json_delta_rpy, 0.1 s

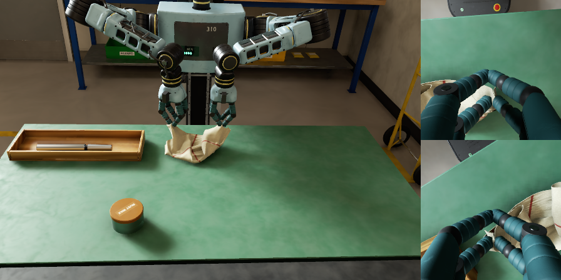R 396 -91 83, -6 3 -100, 46 89 0, 0, tips 18 -2 131, 19 6 133, -19 11 131, -19 -4 131. L 392 67 82, -7 0 -100, 7 100 0, 0, tips 18 2 131, 19 -7 133, -19 -5 132, -19 9 132. Base. Camera 1448 -42 706, -83 6 -56, 4 100 4

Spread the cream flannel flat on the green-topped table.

{"right": {"position": {"x": -0.2, "y": -1.6, "z": 5.4}, "rotation": {"roll": 0.0, "pitch": -0.1, "yaw": 3.9}, "grip": 0.01}, "left": {"position": {"x": 0.4, "y": 4.1, "z": 5.8}, "rotation": {"roll": 0.0, "pitch": -0.1, "yaw": -2.7}}}
